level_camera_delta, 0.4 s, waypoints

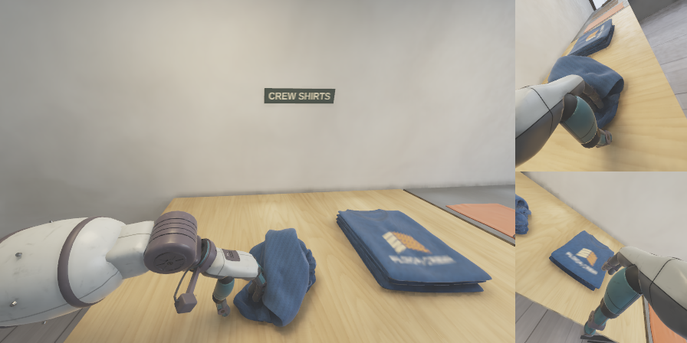R 574 249 222, 0 100 0, -9 0 100, 119, tips 21 -14 152, 30 130 154, 6 130 155. L -42 450 293, 1 100 0, -87 1 -49, 58, tips 22 -19 154, 30 -97 154, 5 -97 154. Base. Head -5 20. Camera 475, 0 34 94, 100 0 0

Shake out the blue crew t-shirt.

R500500500t500500500 L500500500500499500501t500500500i501500500m501500502 B500500500 E499501
